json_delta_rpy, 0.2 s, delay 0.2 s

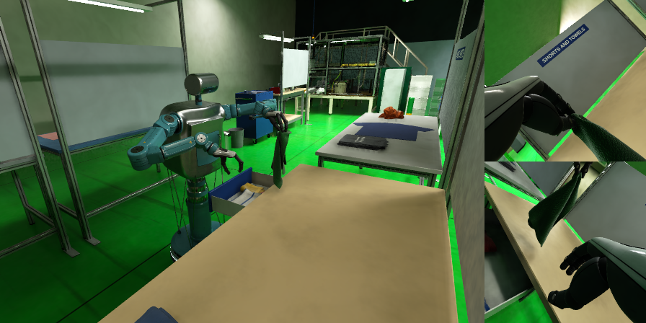R 482 -171 953, 23 14 -96, 83 49 27, 43, tips 15 18 124, 21 76 125, 4 76 125. L 616 66 1124, 58 -19 -79, -75 24 -61, 1, tips 14 -38 125, 21 -54 127, 2 -54 127. Base. Camera 1252 -1096 1435, -58 74 -34, 80 60 -3

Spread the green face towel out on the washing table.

{"right": {"position": {"x": -1.0, "y": -1.8, "z": 2.2}, "rotation": {"roll": 0.5, "pitch": -1.0, "yaw": 1.0}}, "left": {"position": {"x": -13.5, "y": 3.7, "z": 20.2}, "rotation": {"roll": -0.8, "pitch": -2.9, "yaw": -0.5}, "grip": 0.00}}
